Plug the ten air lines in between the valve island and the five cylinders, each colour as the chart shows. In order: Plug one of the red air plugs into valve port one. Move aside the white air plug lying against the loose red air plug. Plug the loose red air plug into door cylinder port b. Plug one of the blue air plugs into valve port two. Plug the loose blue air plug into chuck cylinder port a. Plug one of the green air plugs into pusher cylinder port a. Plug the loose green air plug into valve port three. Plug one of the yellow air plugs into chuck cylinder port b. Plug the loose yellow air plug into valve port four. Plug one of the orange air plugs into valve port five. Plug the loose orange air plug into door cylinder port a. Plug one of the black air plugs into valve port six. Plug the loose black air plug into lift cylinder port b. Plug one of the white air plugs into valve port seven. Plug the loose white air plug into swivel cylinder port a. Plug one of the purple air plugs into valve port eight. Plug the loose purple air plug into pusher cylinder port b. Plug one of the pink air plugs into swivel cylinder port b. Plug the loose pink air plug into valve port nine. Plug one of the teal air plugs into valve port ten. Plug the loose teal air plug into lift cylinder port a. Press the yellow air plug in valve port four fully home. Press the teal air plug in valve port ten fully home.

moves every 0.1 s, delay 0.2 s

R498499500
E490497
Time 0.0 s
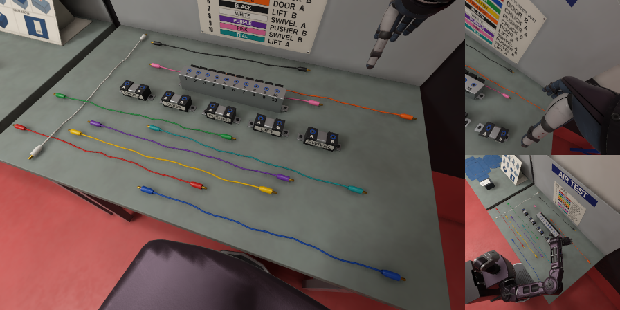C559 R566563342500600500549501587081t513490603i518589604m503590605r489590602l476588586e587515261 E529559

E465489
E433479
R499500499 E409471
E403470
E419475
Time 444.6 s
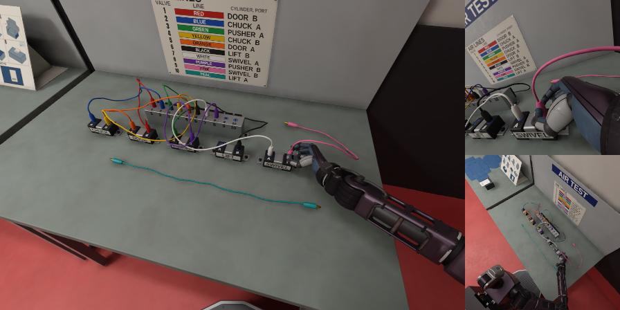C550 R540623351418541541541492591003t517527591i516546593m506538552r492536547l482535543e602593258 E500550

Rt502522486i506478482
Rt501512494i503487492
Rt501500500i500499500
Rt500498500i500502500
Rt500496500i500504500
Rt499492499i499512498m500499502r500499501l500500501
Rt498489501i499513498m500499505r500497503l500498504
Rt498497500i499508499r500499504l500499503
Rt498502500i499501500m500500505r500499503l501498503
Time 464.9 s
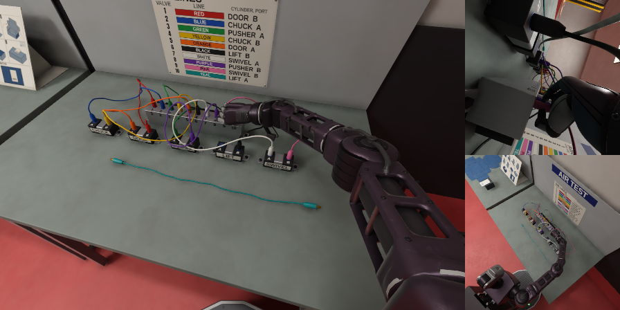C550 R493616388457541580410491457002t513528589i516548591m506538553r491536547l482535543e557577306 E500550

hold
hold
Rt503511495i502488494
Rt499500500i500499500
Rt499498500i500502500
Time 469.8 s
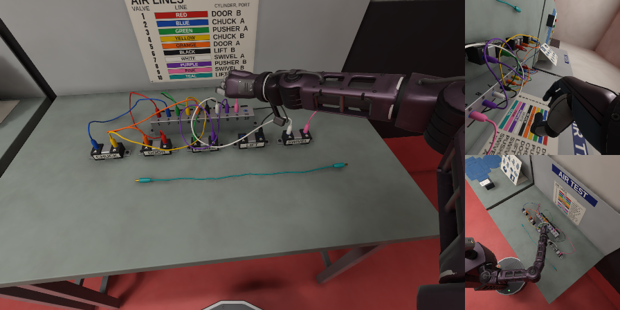C550 R499587378479545587402489482015t514520590i514559591m506537562r492534556l482533550e577549301 E500550

hold
hold
hold
hold
hold
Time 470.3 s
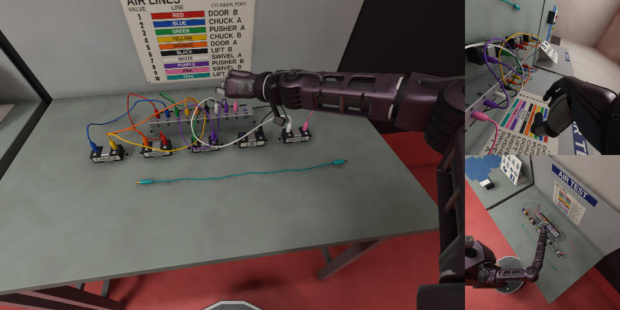C550 R499587378479545587402488482015t514520590i514559591m506537562r492534556l482533550e576549301 E500550

hold
hold
R508499496499505500500
R518499492498510501500
R529499487496515501500
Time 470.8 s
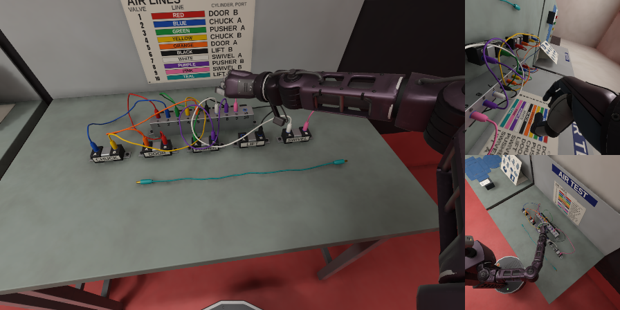C550 R499587378479545587402489483015t514520590i514559591m506537562r492534556l482533550e577548301 E500550

R535499486495518502500
R538498485495520502500
R538499486495521501500
R539499485494521501500
R539499486494521501500
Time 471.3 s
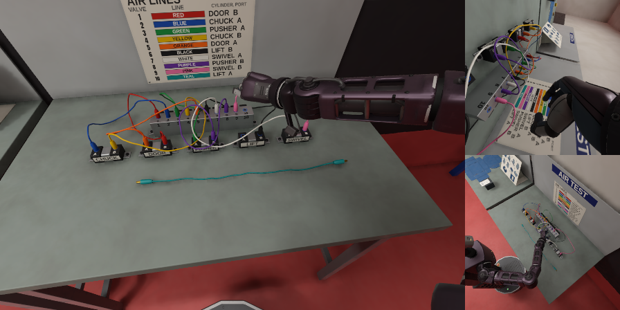C550 R515586372502551586402485511015t514520590i514559591m506537562r492534556l482533550e587541293 E500550

R538498486495521502500
R538498486495521501500
R539498486494521501500e515500484
R539499487494521501500e518507483
R539500487494521502500e517506483
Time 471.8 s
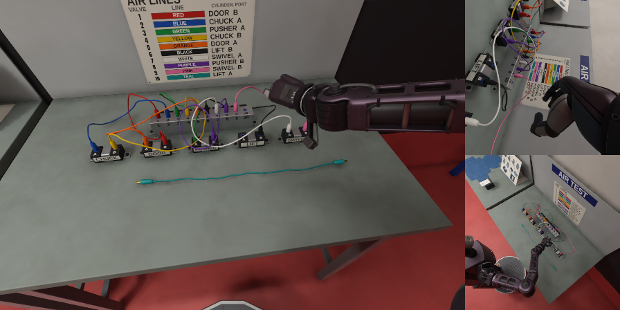C550 R534586366528558577411485543015t514520590i514559591m506537562r492534556l482533550e593537287 E500550

R539500487495521501500e513502485
R537502488495521501500e509499488
R535507488495521501500e508505491
R531515489495521501500e506512496
R528525490495521501500
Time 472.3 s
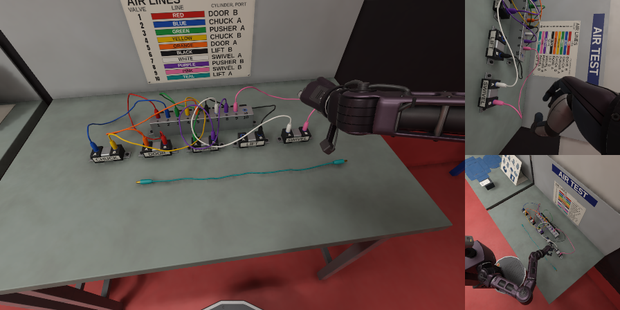C550 R556587358552566554435489575015t514520590i514559591m506537562r492534556l482533550e600539278 E500550

R522535492495520501500
R515542494496518501500
R510547495496517500500
R508549496497516500500e485520520
R507549496497515500500e485520519
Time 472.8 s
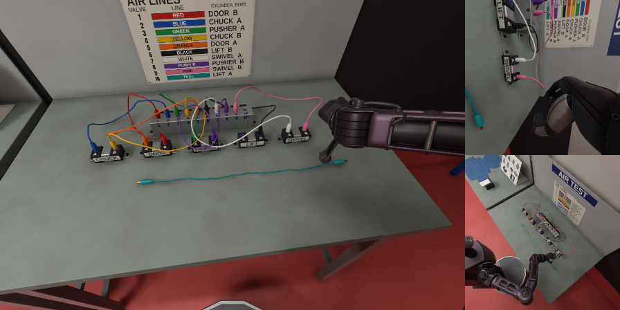C550 R569603354564571529463495593015t514520590i514559591m506537562r492534556l482533550e599548283 E500550

R507546496497514500500e486521517
R505537496498512500500
R503525497498508500500
R501511498499504500500
hold
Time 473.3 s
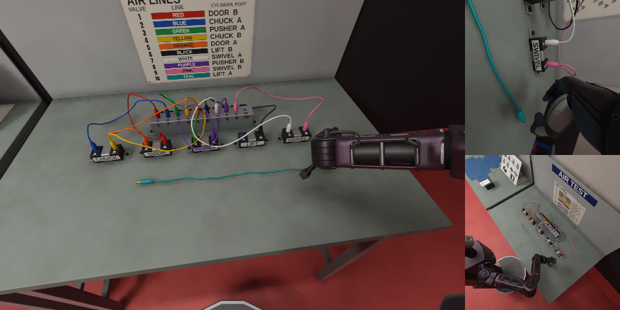C550 R573625351569572510486499599015t514520590i514559591m506537562r492534556l482533550e592557290 E500550

R499500499
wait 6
R500499500
hold
hold
hold
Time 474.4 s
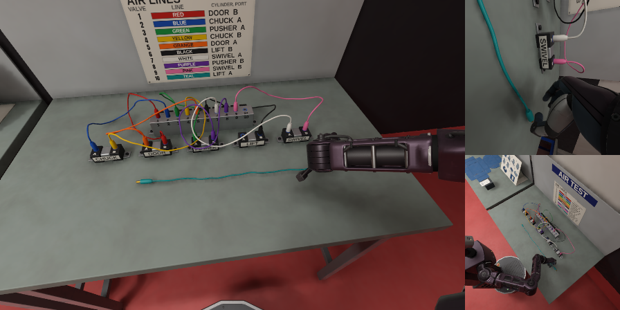C550 R573627351569572508489500599015t514520590i514559591m506537562r492534556l482533550e592557290 E500550

R504503500
R509507500
R514512501
R515515501
R513514501
R508511500
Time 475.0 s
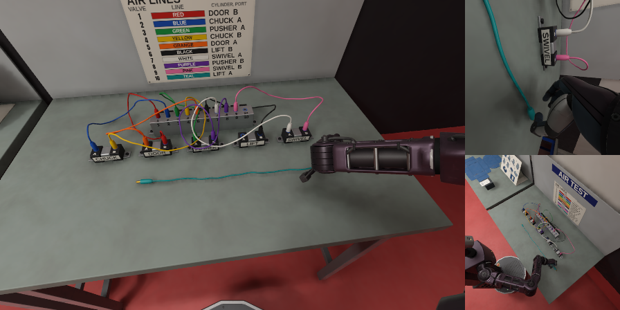C550 R577630352569572508489500599015t514520590i514559591m506537562r492534556l482533550e593560289 E500550

R504508499
R502505499
hold
hold
Rt501505500i501495500
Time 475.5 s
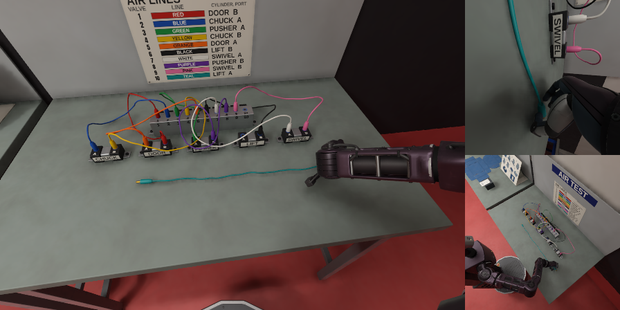C550 R581635352569572508489500599015t514520590i514559591m506537562r492534556l482533550e594562288 E500550

hold
Ri501495500
Ri500495500
Ri500495500
Rt500502500i500495500
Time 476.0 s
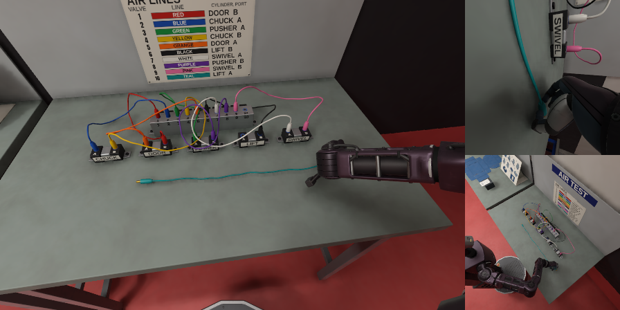C550 R581635352569572508489500599008t514525590i515553591m506537562r492534556l482533550e594562288 E500550

Rt500503500i500495500
Rt500503500i500497500
Rt501504498i501495497m500500499r500500499
Rt501511494i502489493m500500497r500500497l500500498
Rt502516491i503484489l501500498
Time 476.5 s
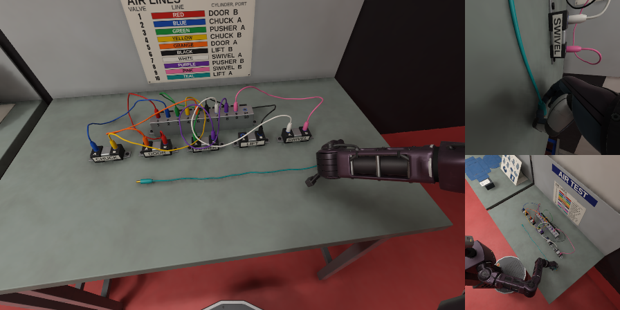C550 R581634352569572508489500599004t514527591i515550592m506537562r492534555l482533550e594562288 E500550

Ri503485490m500500497
Rt502516492i504483490m500500497r500500498l501501498
Rr500500498l500500498
Rt502516491m500500497r500500498l500500498
hold
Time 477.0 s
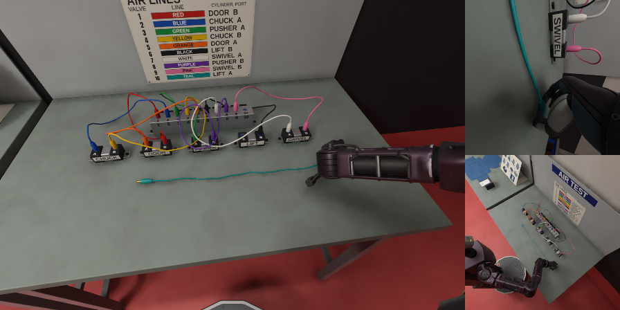C550 R581634352569572508489500599003t515527590i515549592m506537557r492534552l483534546e594562288 E500550

R500498500i504483489m500500498r500500498l500500498
R500493500m500500498
R498480501501500503500t501515492i503485490m500500498r500500498e505487496
R494462503502502509500t500510495i502489493r500501498l500501499e511478490
R491447505502503515500t500507497i501492495m500501499
R490441506502504518500t501508496i502491494l500501499
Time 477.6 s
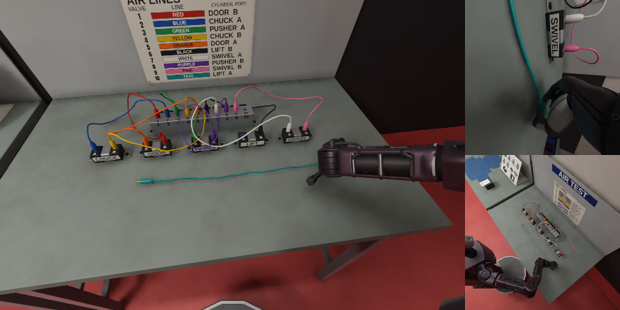C550 R581630352567574508489499599003t515527590i516549592m506537554r492534549l482533544e596558286 E500550

R490439506503504519500r500501499l500501499e513472482
R489439507503504519500t501510495i502489493
R486442509503504520500t501512494i502488492
R483448511502504520500t501513493i502487491
R478458514502504520500t501509496i502491494m500500499r499501499
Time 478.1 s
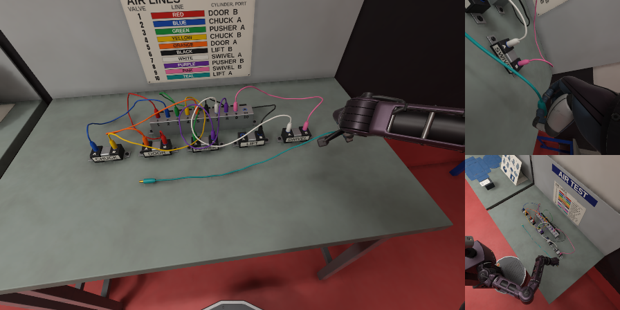C550 R575601356542590509497492600004t515527590i515549592m506538553r492536547l482535543e601545279 E500550

R472469518503504520500t501507497i502492495
R466481522503504521500
R461491525503505520500e484498519
R458496527503505520500t501509496i501490494e481501522
R456498527503504520500t501510495i501489493m500500501e479504523
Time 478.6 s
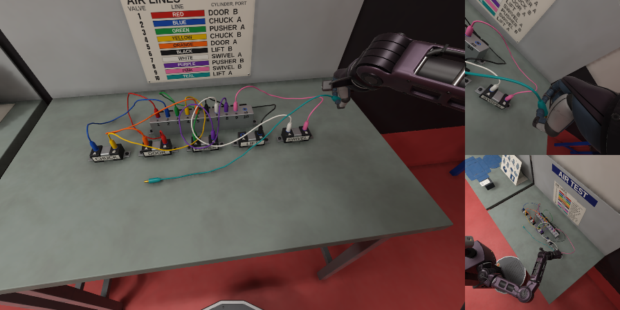C550 R561586365508599511507489599004t515527590i516549592m506538552r491536546l482535542e596541284 E500550

R456500527503504521500t501512494i502487492e479509522
R457500527504504521500t501514494i502486491e478510521
R457501527504504520500t502515493i499485490e476511521
R456500527504504520500t504515493i501484489e475513520
R456501527503504520500e472514521
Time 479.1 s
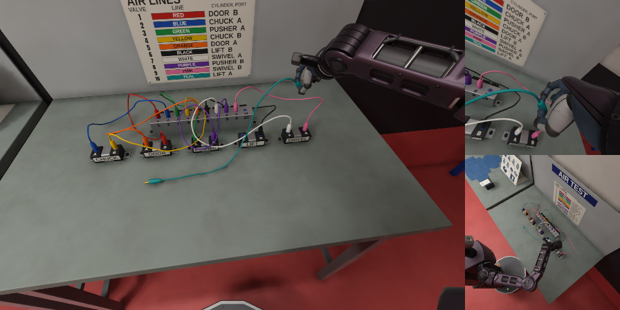C550 R539586379475596516519489598003t513528589i517548592m506538553r491536546l482535542e585545295 E500550

R457503526503505521500i503484488e472517519
R460509524504505521500e473521517
R465516521504505520500e477524513
R472525517504504519500
R480533512503504518500
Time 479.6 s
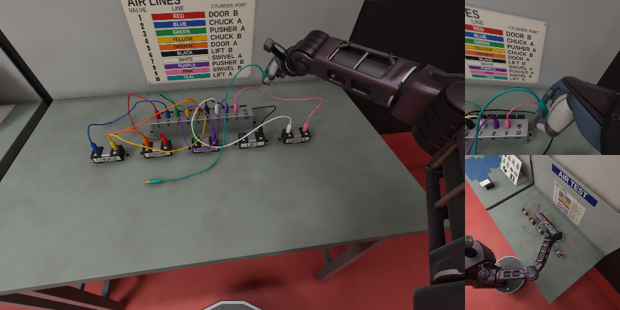C550 R518588392445581523529493595003t515528590i516548592m506538553r491536546l482535542e572554304 E500550

R487540507503504517500
R492543504503503516500
R495537502503502513500
R497528501502502509500
R498516500501502505500t502514493i503486490
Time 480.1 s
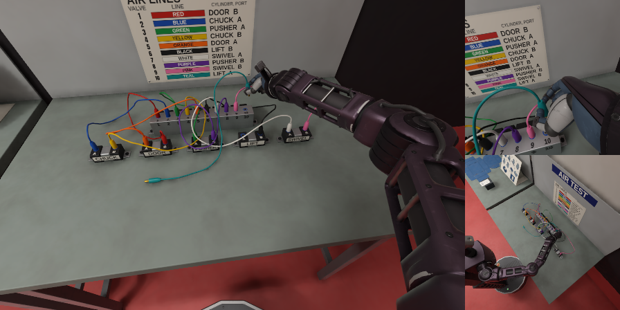C550 R509604398426560530536499593003t515528590i516548592m506538553r491536546l482535542e566570305 E500550

R498507499t502509496i502490493m500500499
Rt501506498i501492495
R499500499500500500500
hold
hold
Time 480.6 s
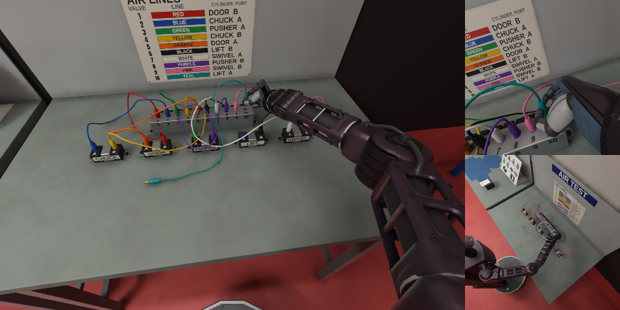C550 R509610398423555532538500592004t515527590i515548592m506538552r491536546l482535542e565575304 E500550

hold
hold
R499501497
R499503497501500499500
R499505497
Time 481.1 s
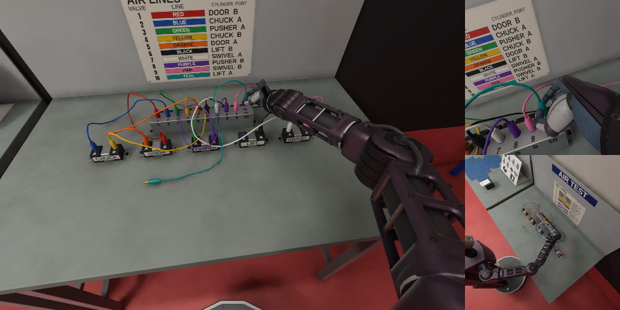C550 R509610398423555532538500592004t515527590i515548592m506538552r491536546l482535542e565575304 E500550

R499504498
R499505498
R499506499
R499506499
R499505499
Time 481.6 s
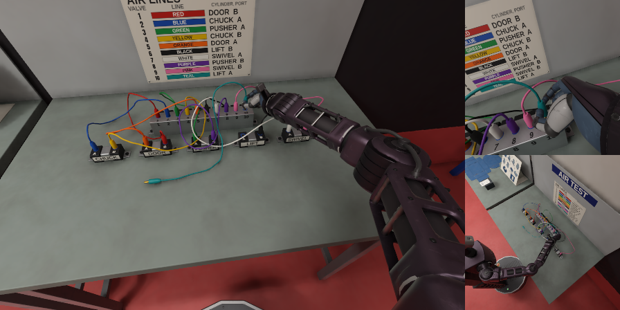C550 R509613397423555532538499592004t515527590i515548592m506538552r491536546l482535542e565577303 E500550

hold
Rt501509496i502491494m500500501
Rt501511495i503489493
Rt501513494i503488492
Rt501514494i503486491
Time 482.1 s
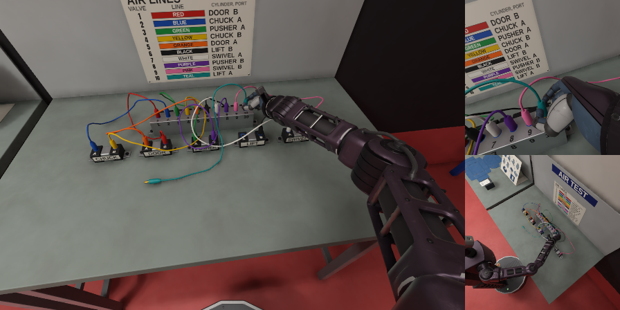C550 R509614398423555532538499592004t515527590i515548591m506538552r491536546l482535542e564578303 E500550

R498502498502500499500t502520489i505481486r500500501
R498502497506500497500t502521488i505480485
R499504496507500497500t502522487i505479484
R500508497506500497500
R500511498504500498500
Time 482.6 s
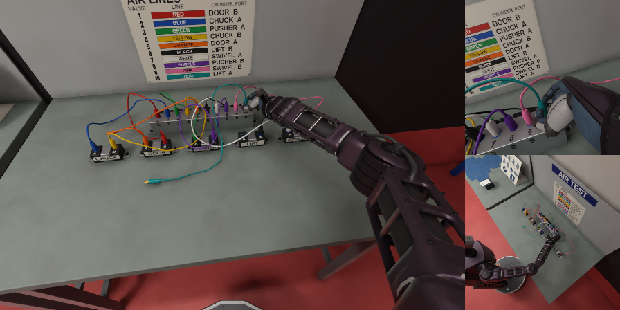C550 R509614397424555535538494592003t515528590i515548591m506538553r491536547l482535542e565582302 E500550

R500512498503500498500
R501513499
R501514499501501499500
hold
hold
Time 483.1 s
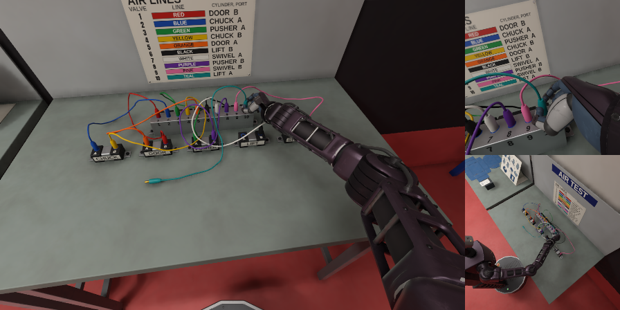C550 R509616398425554538537487592002t518529589i516549592m506538553r491536547l482535542e564586301 E500550

R500511499
hold
hold
hold
hold
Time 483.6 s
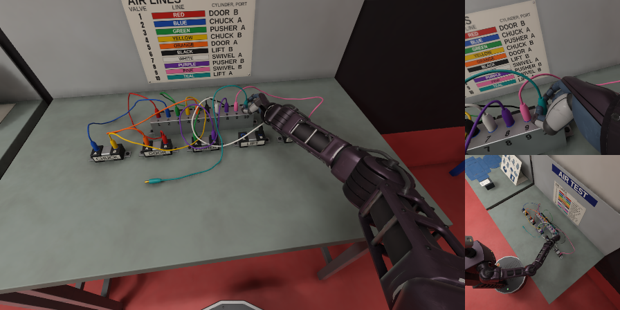C550 R509617398426554539538486592001t519530589i516549592m506538553r491536547l482535542e563586301 E500550

R500506499498500500500
R500502499496500501500
R500497499495500501500e504487503
R500494499495501501500
R500494498
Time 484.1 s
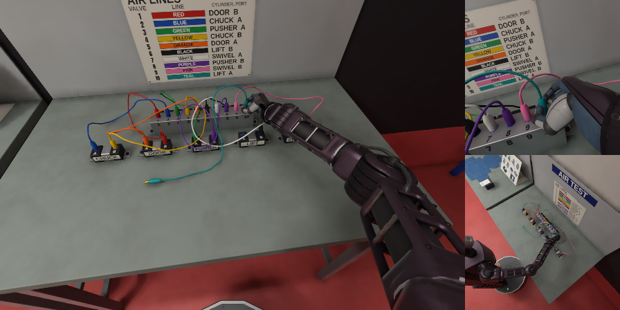C550 R509616397425555537537490592001t518530589i515549592m506538553r491536547l482535542e564584301 E500550

R500495498499500501500
hold
hold
hold
Rt502520487r500500499
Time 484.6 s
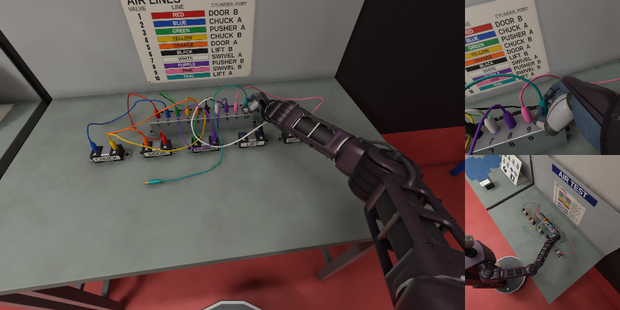C550 R509616397424555535538493592001t516530589i515549592m506538553r491536547l482535542e565582301 E500550

Rt501511494i503488493
Rt499500500i500499500r500500501
Rt500498500i500502500r500500501
Rt500496500i500503499
Rt500492500i499508498m500499502r500500501l500500501
Rt499491501i499508498m500500505r500499503l501498504
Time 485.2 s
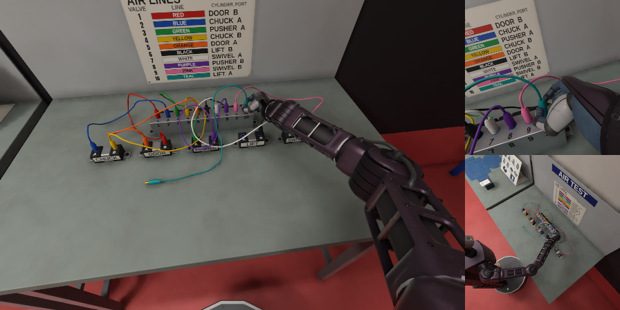C550 R509615397424555535538493592005t516528590i515552593m506538553r491536548l482535542e565582302 E500550

Rt498496500i499505499m500500505l500499503
Rt499500500i500501500m499500505r500498505l501499505
R498499499499500499500t499501500m499499504r500500503l500499503
R499498500496500498500i500499500m500499504r500500502l500499503
R500496501493500496500i500499500r500500502
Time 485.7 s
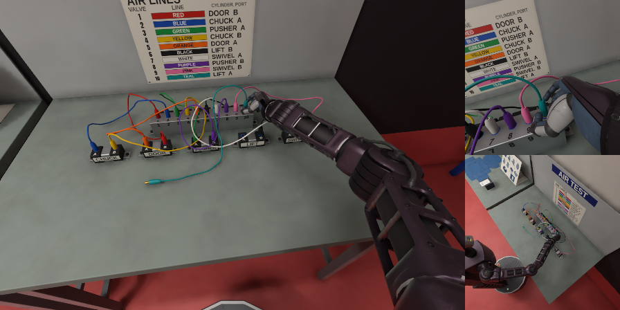C550 R509615397424555535538493592015t515521590i514559591m505537559r491534552l482533547e565582302 E500550

R501495502491501494500
R500495501491501494500l501500501e494473510
R499496500492500495500r500499501e494478507
R500496500495500497500
hold
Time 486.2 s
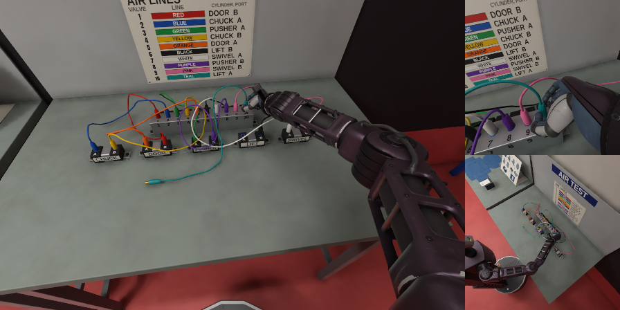C550 R509614398429564529538501592014t514521590i514558591m506536562r491534555l482533550e563571306 E500550

hold
hold
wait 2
R500500498
Rt500505500i500495500
R500499498
